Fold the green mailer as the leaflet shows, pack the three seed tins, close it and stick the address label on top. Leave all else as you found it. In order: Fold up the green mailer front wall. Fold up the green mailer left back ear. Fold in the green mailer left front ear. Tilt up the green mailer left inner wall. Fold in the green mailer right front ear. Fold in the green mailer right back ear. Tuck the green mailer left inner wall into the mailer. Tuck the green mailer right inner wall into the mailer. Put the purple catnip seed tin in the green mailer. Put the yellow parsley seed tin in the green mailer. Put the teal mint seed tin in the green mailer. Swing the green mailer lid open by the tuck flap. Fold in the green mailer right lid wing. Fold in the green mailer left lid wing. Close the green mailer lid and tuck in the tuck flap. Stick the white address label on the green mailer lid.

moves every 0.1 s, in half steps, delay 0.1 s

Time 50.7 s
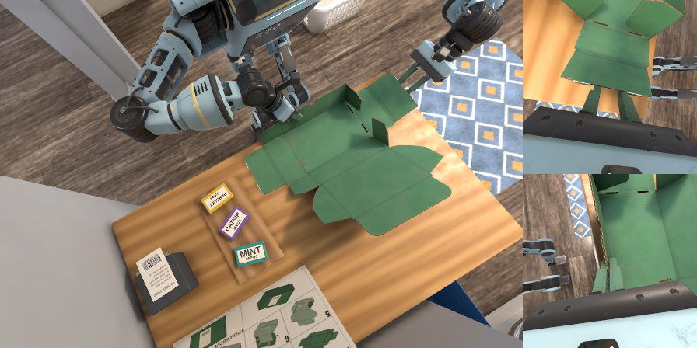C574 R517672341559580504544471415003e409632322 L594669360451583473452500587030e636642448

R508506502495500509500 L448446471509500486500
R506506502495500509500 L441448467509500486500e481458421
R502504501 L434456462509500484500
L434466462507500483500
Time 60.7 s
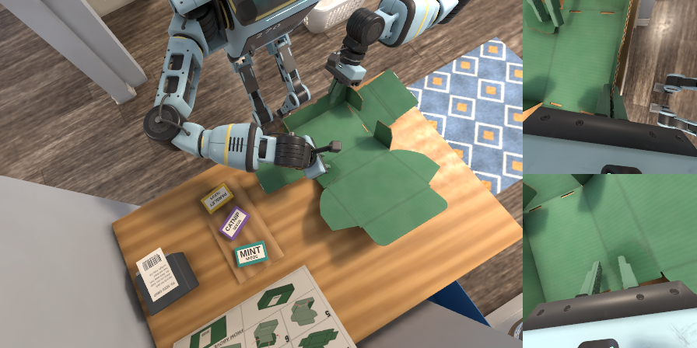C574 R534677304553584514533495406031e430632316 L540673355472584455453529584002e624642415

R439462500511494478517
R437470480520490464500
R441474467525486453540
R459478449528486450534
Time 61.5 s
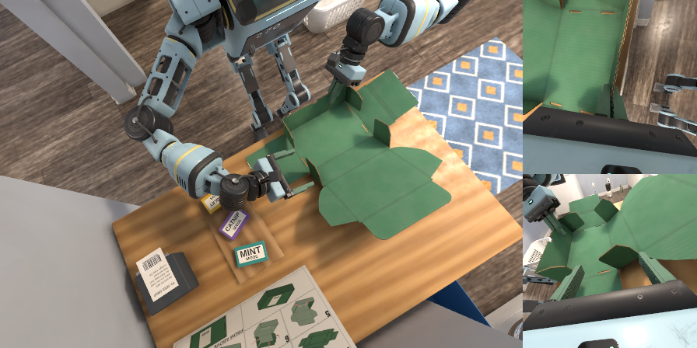C574 R517664296582539541545500411105e413644322 L540673355471584455454529584002e624642415

R559510525514494475496
R527502542 L500502500505498504500
R492490546501500496495 L500500500511498506500
R478486535 L500500500514498509500
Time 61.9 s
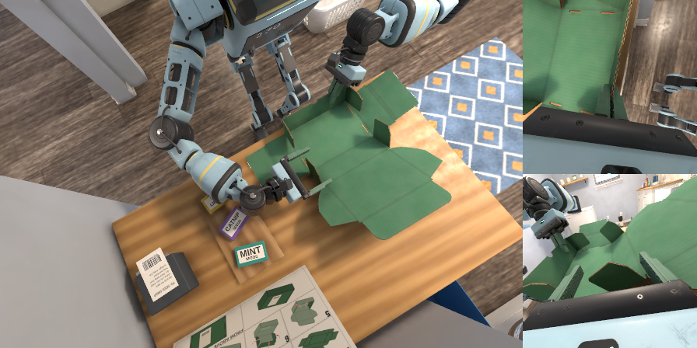C574 R528665300585518549550500413101e421654322 L540673355471585456453528584002e624641415

R483490526500500500495 L501500498514498509500
R489494522 L502500494512498508500
R489496522502500501496 L502500492513498506500
R487498521 L502500494512498508500
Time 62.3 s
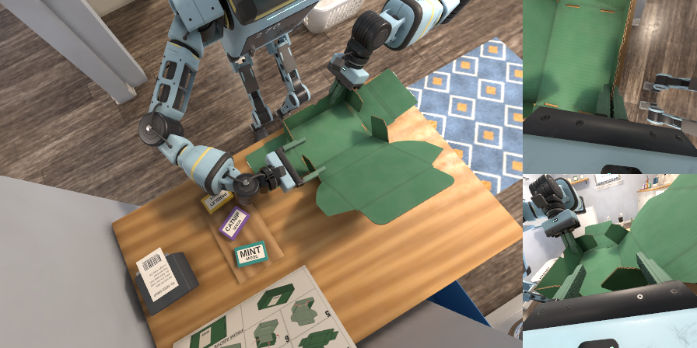C574 R525663306586517548549499413091e414653324 L540673355466587464452516586002e623642415

R487502521501498503495 L504500495512498508500
R487504521 L504500495512498508500
R488508524502500501495 L502500494510498507500
R488510524 L502500494507498504500
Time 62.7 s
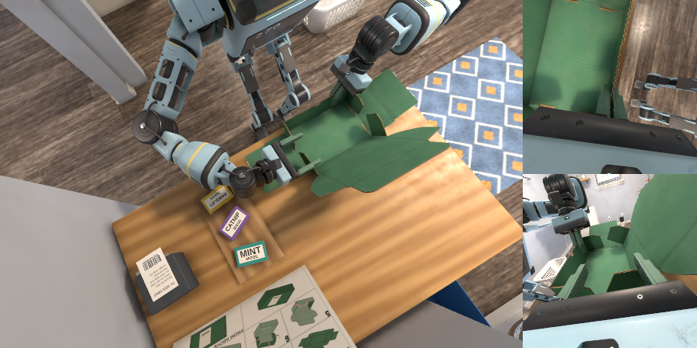C574 R522662310586517549550500413082e410652326 L541673354462588472451506587002e623642414

R487514521
R491516514
R493518510
R496518505
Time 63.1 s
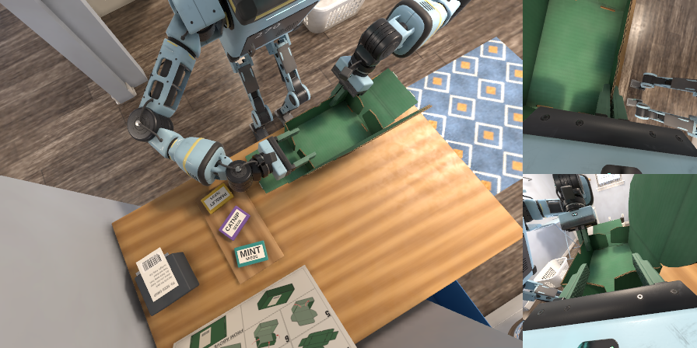C574 R520663315586516549549499413077e406653328 L541673354460588476451501587002e623642413

R500516500501500504497
R501514496
R501512496
hold
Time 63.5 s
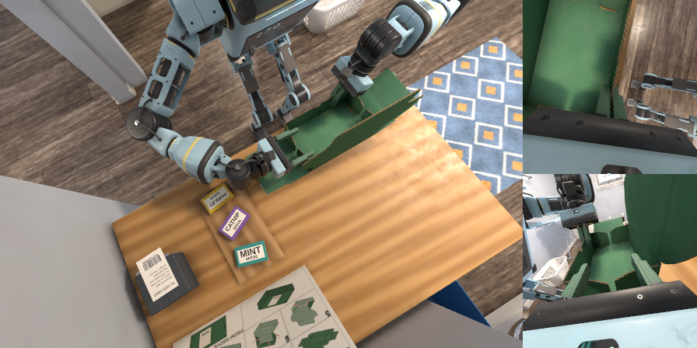C574 R519664317586517549550499413073e405653328 L541673353460588475451502587002e622642413

hold
R501512496503500503500
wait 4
L503502499
hold
hold
R501514496 L503502499500500500515
R501516496 L503498499500500500523
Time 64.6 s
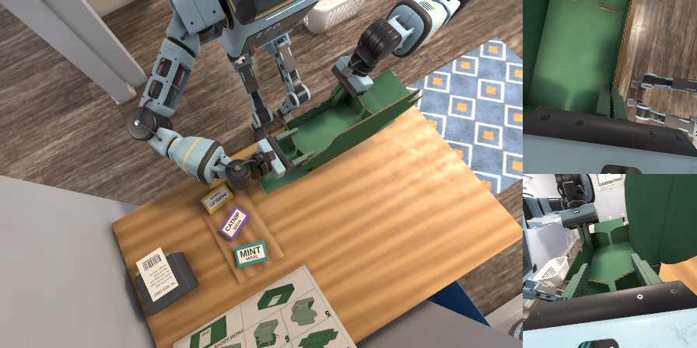C574 R519664317586517549550499413073e405653328 L541673353460588475451502587002e623642413

L498476499
R501518496503500503503 L497450503
R501518496503500503503 L505428516496508499500e510456503
Re503498497 L522420536491518495495
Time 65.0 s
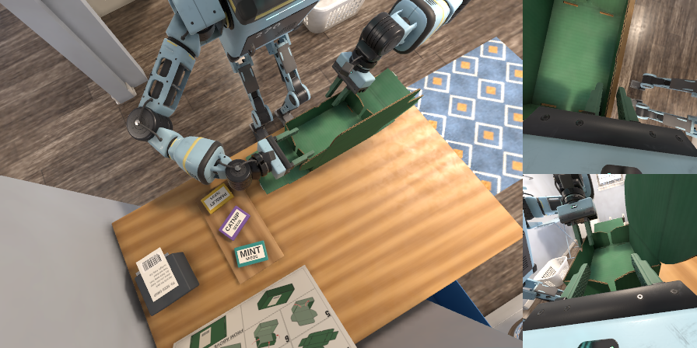C574 R519664317586516549550498413074e405653328 L541669354460588475451502587025e623640413

L546444559480538491500
L568480576470556488490
L583508583467564485500
L587522576465564485490
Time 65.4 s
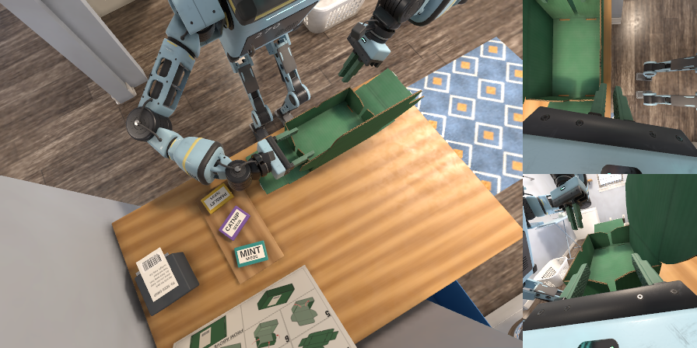C574 R519664316586516549550498413075e405653328 L547656364459587473469514594014e630634425

L589534564467562485500
L589542551469560486500
L587544542471558486500e502518620
L584544533471556486500
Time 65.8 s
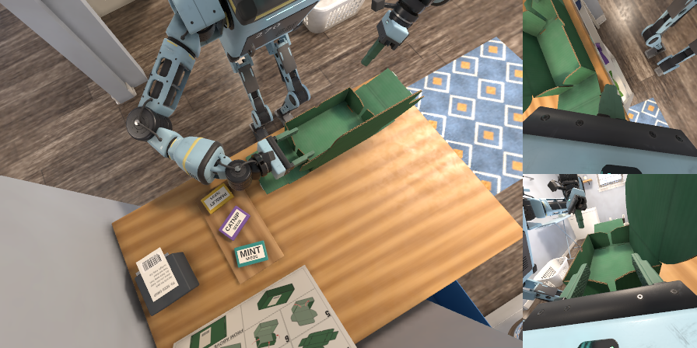C574 R519664316586516549550498413075e405653328 L568662380455584470521542588000e637639456

L582546512471556486500
L579546470467560485500
L570546432471556486500
L553542406480540490500
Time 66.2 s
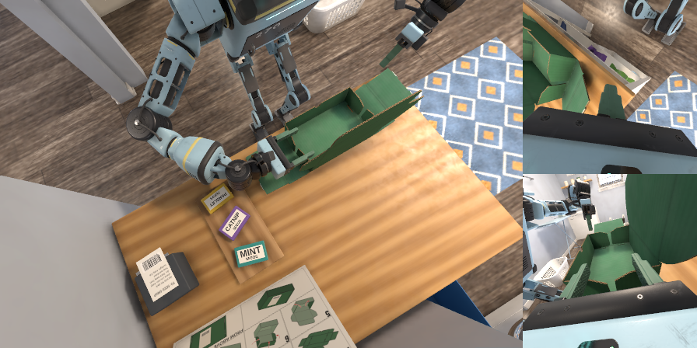C574 R519664316586516549550498413075e405653328 L586671382451582470558556559000e636642471

L529532402488522492500
L501516418
L488504446
L490500474e498498474
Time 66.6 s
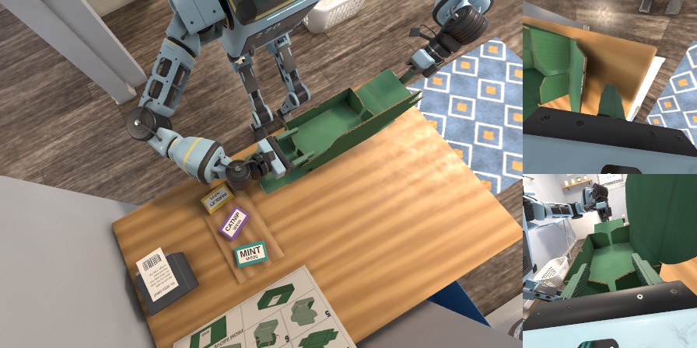C574 R519664316586516549550498413075e405653328 L593678364450582472571558540000e635650454

L491490489
L481468488501500496500
L471452480504500493500
L466450476508500488500
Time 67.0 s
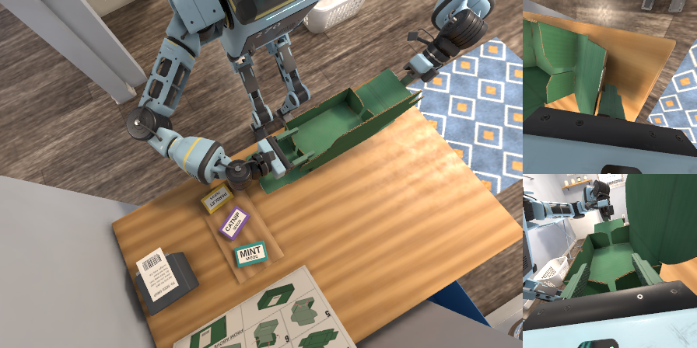C574 R519664317586516549550498413075e405652328 L590675360451582472572557541000e634649449

L460460473509500486500
L455472471509500486500
L453478470509500486500
L457482472509500484500
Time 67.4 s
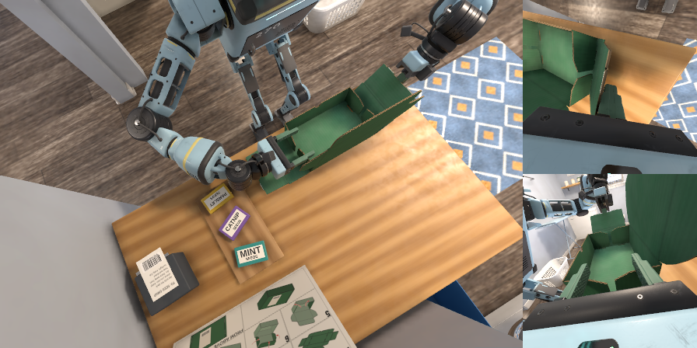C574 R519664317586516549550498413075e405653328 L583666356458587476576548543000e632644435

L459482472506500487500
L459486472504500493500
L466490476
L480496485
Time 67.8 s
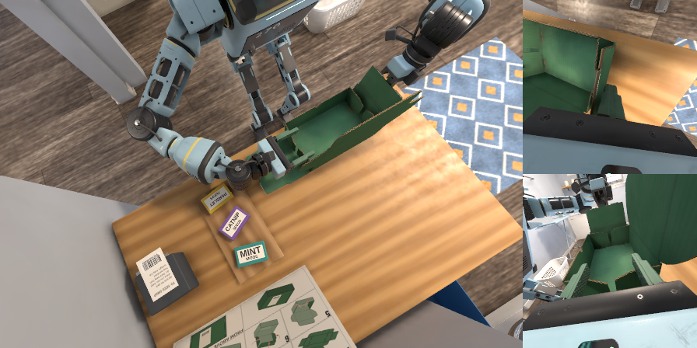C574 R519664317586516549550498413075e405653328 L572662350467593481580538546000e628640421

L492500493
hold
hold
hold
hold
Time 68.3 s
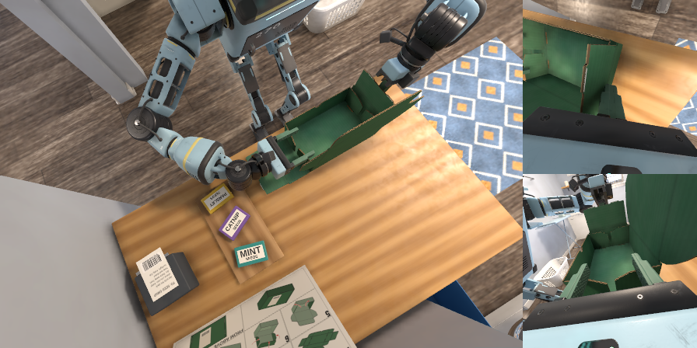C574 R519664317586516549550498413075e405652328 L569661348467593481580538546000e626640419

L499502496
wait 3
L487480489
L476462482500500500526e486470470
L473470481
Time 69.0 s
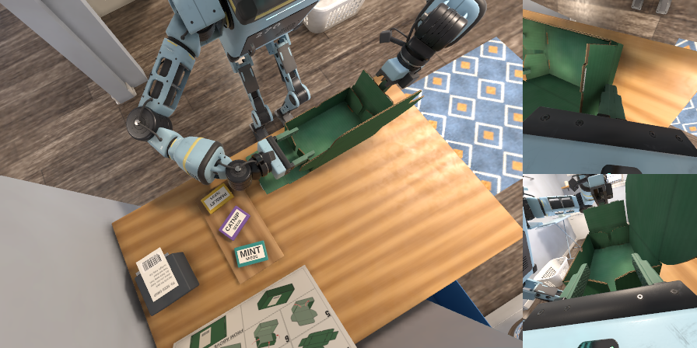C574 R519664317586516549550498413075e405653328 L568660348467593482580538546000e625639417

L476492484500500500540
L478510484500500500534
L478526484500500500540
R501520498501500504500 L483536488500500500528
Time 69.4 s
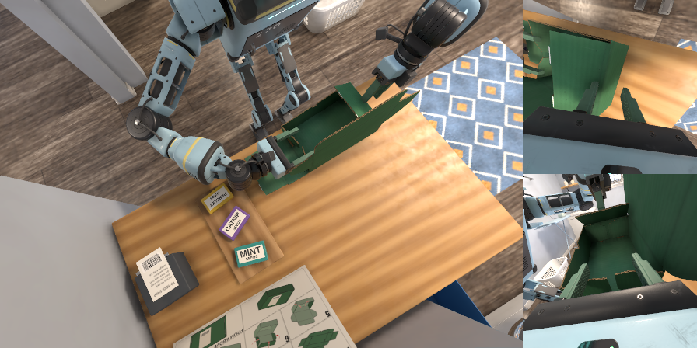C574 R519664316586516549550499413076e405652328 L564655345468593481580537546041e623636413

R501518498 L490538493500500500517
L495532496
L495528496500500500480
L493524496
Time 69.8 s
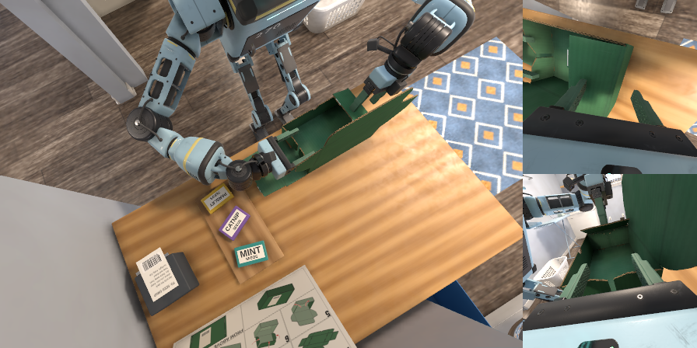C574 R519664316586517549550499413075e406652328 L561662343468593481580537546080e622639412

L490522493501500498474
L494522492497500484500
L502522492493498468495
L506520494491498462500
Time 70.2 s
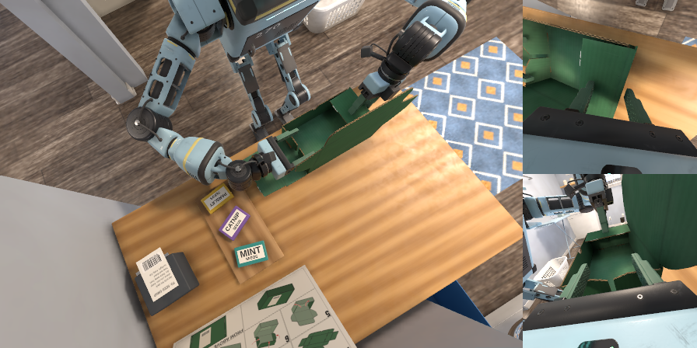C574 R519664316586517549550499413075e405652328 L559666342471594480582535546054e621641411

L508524494489496461494
L511534493486494460500
L511540493479492460494
L511544493475492459500
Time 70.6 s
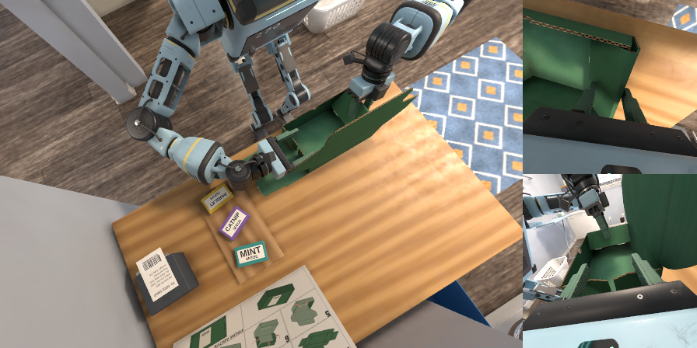C574 R519664316586516549550499413075e406652328 L560671341499596470588515546044e618637406

L510538495477492461487
L511522499486494477500
L515508505497498491485
R502516501 L520506509
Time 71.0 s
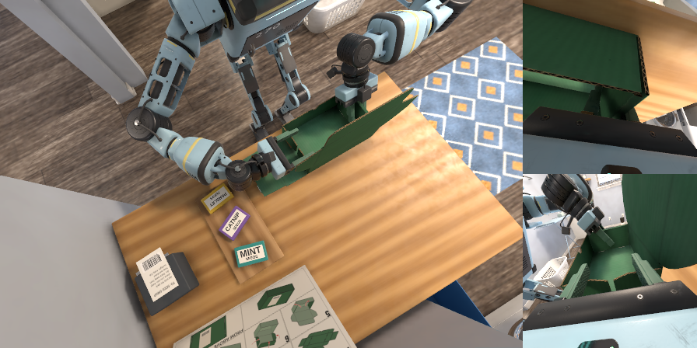C574 R519664316586516549549499413075e405652328 L561677340523587456587502549027e616637403

L520506509503500497490
L517508505503498497492
L513506504505498497493
L508506502504500499495
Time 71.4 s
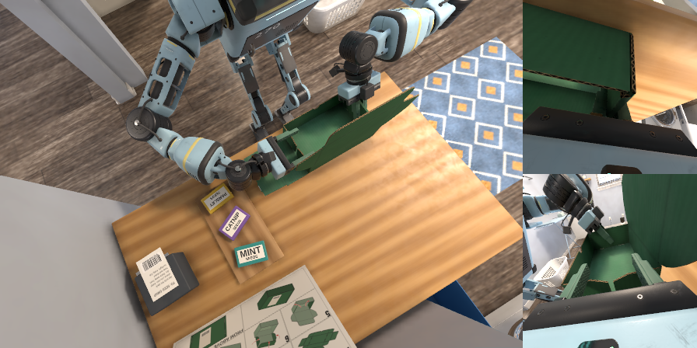C574 R519664316586516549550499413076e405652328 L564676342524586455587501549009e617637405

L508506502503500499495
L508506502503500499495
hold
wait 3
L506512500501498498507
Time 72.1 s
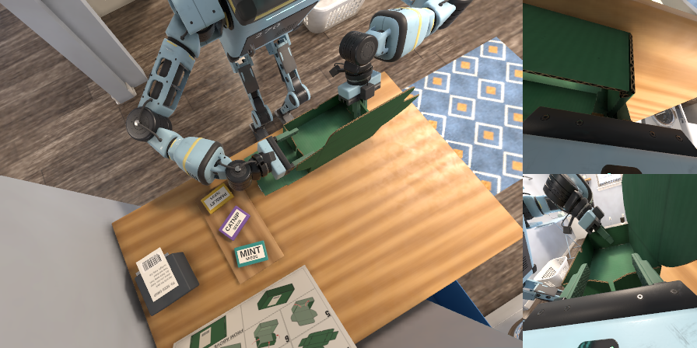C574 R519664316586516549550499413076e405652328 L564676342524586456587501549009e617637405

L506516500499498497500
L504522499495498496500
L503526499495498496507
L502528501497498497500
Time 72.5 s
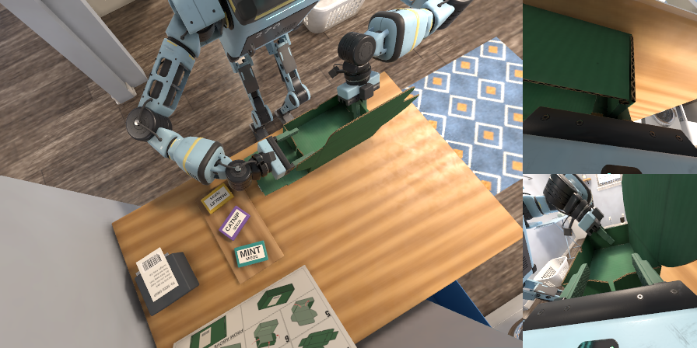C574 R519664316586517549550499413076e405652328 L564678341526584453587501550010e617637405

L500526500497500497500
L500526500
hold
hold
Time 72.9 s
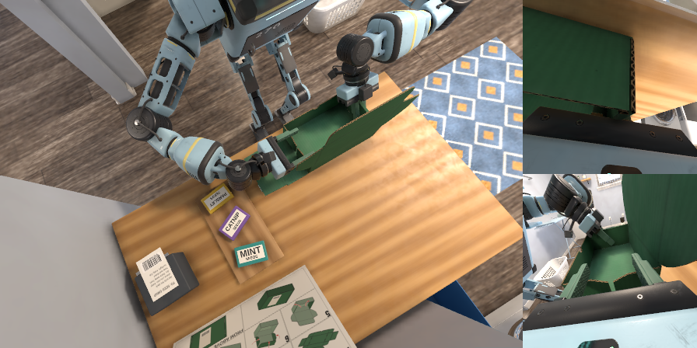C574 R519664316586517549550499413076e405652328 L564678341526584452587501550009e617638405

L500522500
L500512500
L500500500
L501498498
L501498498497500497500
L501498498
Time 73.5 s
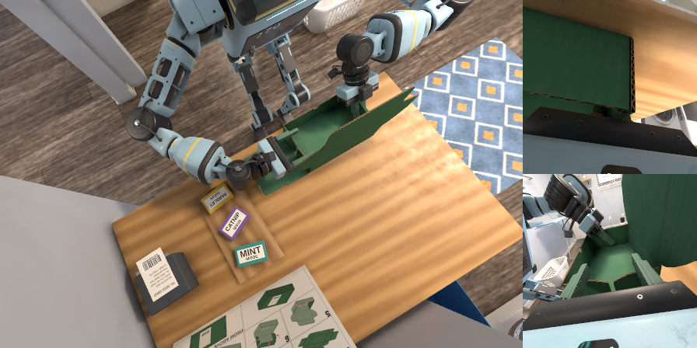C574 R519664316586516549550499413075e405652328 L564678341527584453587501550010e617638405

hold
hold
hold
L501498498
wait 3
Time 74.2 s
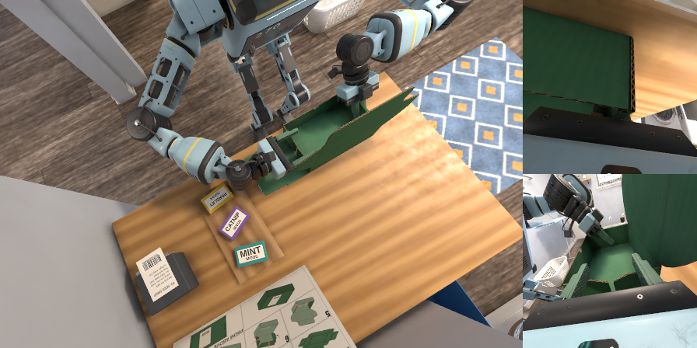C574 R519664316586517549550499413075e405652328 L564678341527584452587500550009e617638405

R506510502 L501500498499498497490
R508500502
R486478491493496502500
R459458478483488501488
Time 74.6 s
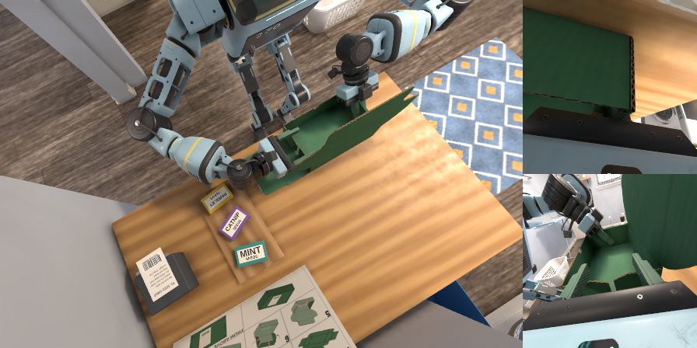C574 R520664317585517549550499413076e406652328 L564678341528583452587500550009e617638405

R434462469459474497500 L499500502498500499500
R423480465438462497476
R419492464430456497500
R419498464428454496471e501464492
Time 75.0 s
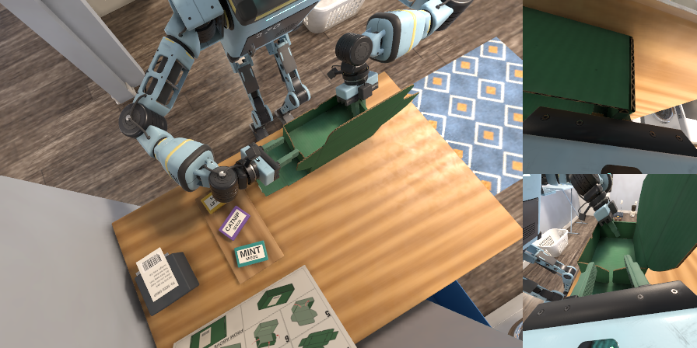C574 R508657311577531556563476426050e404646327 L564678341528583452586500550009e617638405

R417502463425454497500
R417504463425454497472
R422516461425454497500
R428530456426454495500 L501500498500500500500
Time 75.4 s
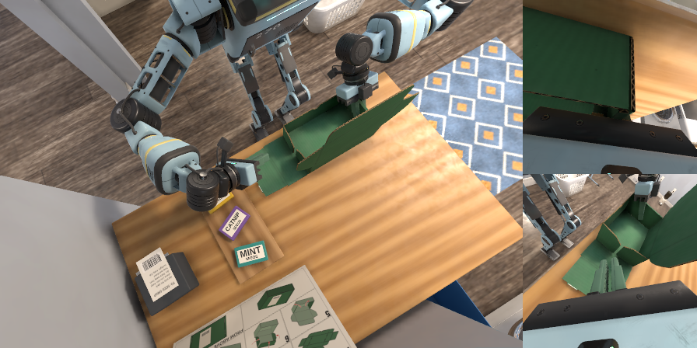C574 R488657302557563552580444480000e403640326 L564678341528583452586500550009e617638405

R437544455428454496500 L502500501496500507500
R446550458432458497500 L502500501491500514500
R465538472450470499500 L503500503490500518500
R482520484473484500500 L503500503490500520500
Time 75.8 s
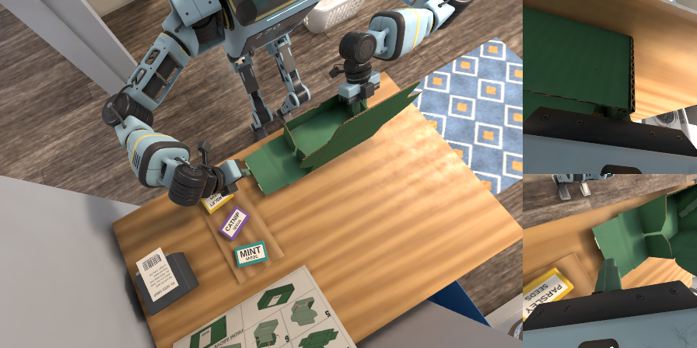C574 R475666293546584530576446535000e398638329 L564678341522583448586508550009e619639407

R494508494489494501500 L504500501488500519500
R502504501 L504500501488500517500
R521502513500500500500 L501500503490500518500
R543500524e511500493 L501500503490500518500
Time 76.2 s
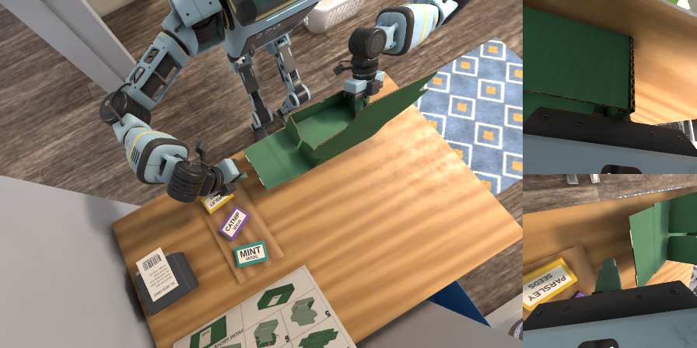C574 R474668292544586526575449543000e396638330 L565677342511581442584523549009e624642415

R553500532e516496488
R551500531e518504489
R537500522e516506490 L499500497502500494500
R522500511 L497500497507500485500
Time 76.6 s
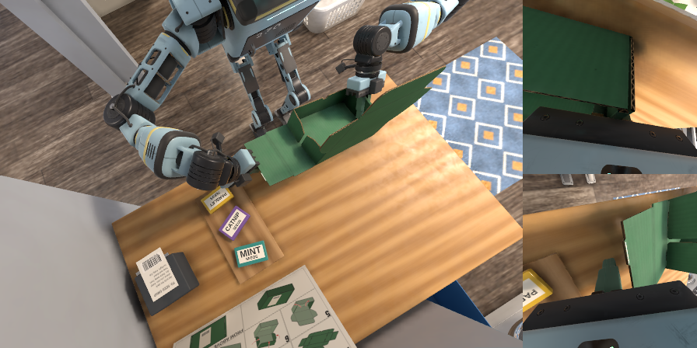C574 R484668298544586526575449543000e399638328 L565678342506579439582530548009e626644419

R513500506 L497500497510500482500
R514500509 L497500497510500482500
R516500509 L496500499512500483500
R518498510 L496500499510500482500
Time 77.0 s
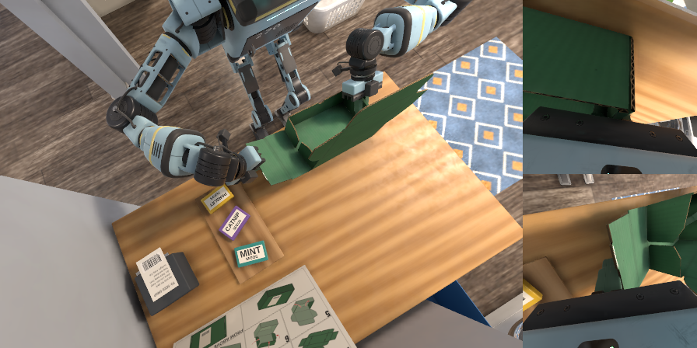C574 R488668300544586526575449543000e401639327 L565678342517582445586515549009e622641413

R528490517496500505500 L496500499510500480500
R543482524492500512500 L498500499510500482500
R548478528491500516500 L498500499506500489500
R546482527491500514500
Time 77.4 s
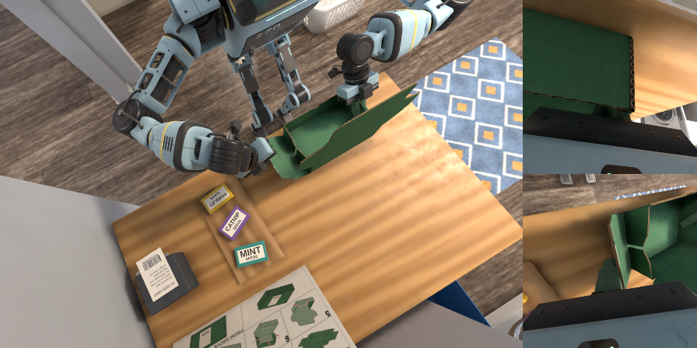C574 R495665304539589523577455545000e405638325 L564678341527583452586501550009e618638406

R542482526493500510500
R541484523496500507500
R532490519
R523496514
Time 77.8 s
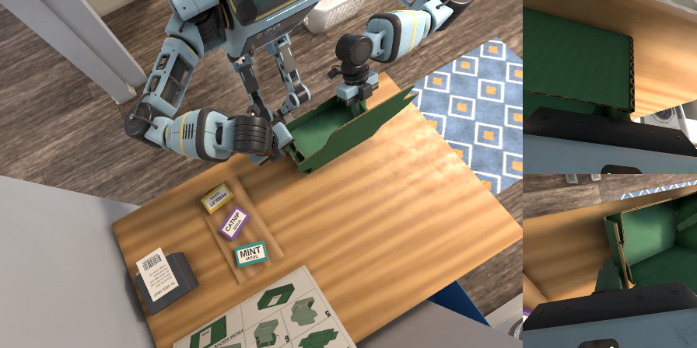C574 R504661309533593519580462546000e415637320 L564678341528583452586500550009e617638405

hold
R504500501
hold
hold
R512480508
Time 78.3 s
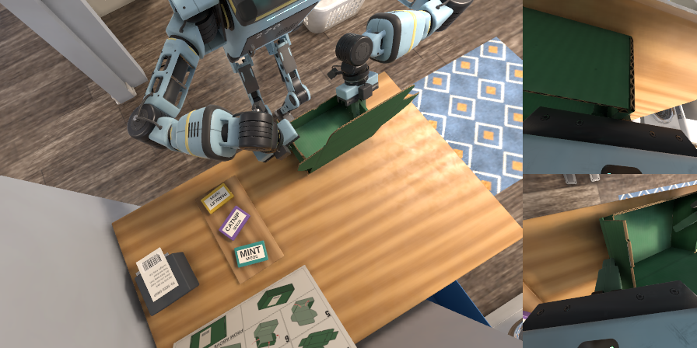C574 R506661311533593519580462546000e418636319 L564678341528583452586500550009e617638405

R525462514500500500526
R529468515e528478490 L502500501
R525490514500500500540
R520508510500500500540
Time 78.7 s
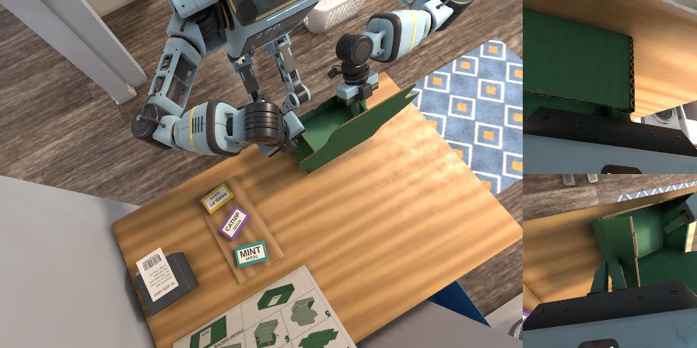C574 R510656313532593519580463546014e422634317 L564678341527583451586501550009e617638405

R518518510500500500540
R512528508501500498533
R506534506501500498523
R503532503 L498500499501500498500
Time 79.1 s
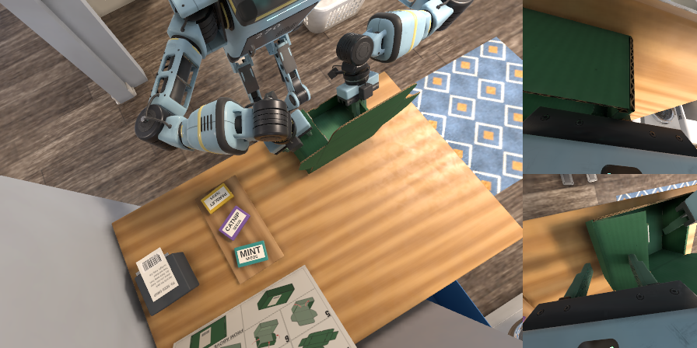C574 R513659315532593519580463546072e424635317 L564678341527583452586501550009e617638405

R505526504500500500480
R507522504
R511520506497500501476
R508520501484500505500
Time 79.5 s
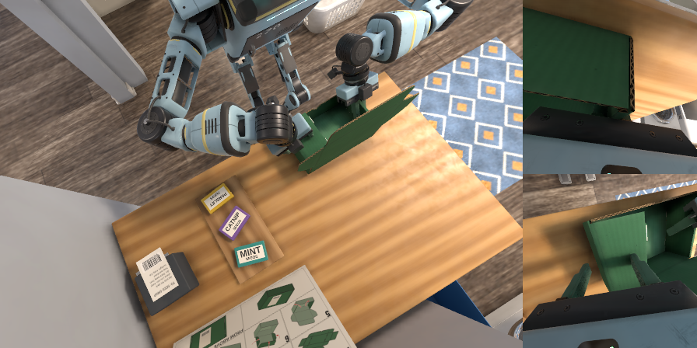C574 R515664316533592519580462546071e424637317 L564678341528583452586500550009e617638405

R504522495470502509494
R502520492463504511500
R501520492461504511495
R501532492458506506500 L501498498
